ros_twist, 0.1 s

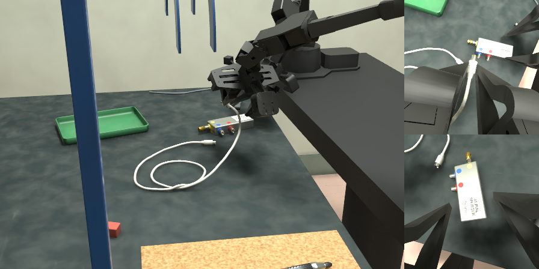R 352 -98 48, 57 19 -80, 31 -95 0, 66. L 416 20 113, 21 -56 -80, -96 -26 -7, 11. Camera 683 1096 541, -17 -89 -42, -98 19 -1

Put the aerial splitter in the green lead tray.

right_twist: {linear: {x: 0.007, y: -0.001, z: -0.062}, angular: {x: 0.00, y: -0.03, z: -0.04}}
right_gripper: {position: 0.066}
left_twist: {linear: {x: 0.000, y: 0.000, z: 0.000}, angular: {x: 0.00, y: 0.00, z: 0.00}}
left_gripper: {position: 0.001}
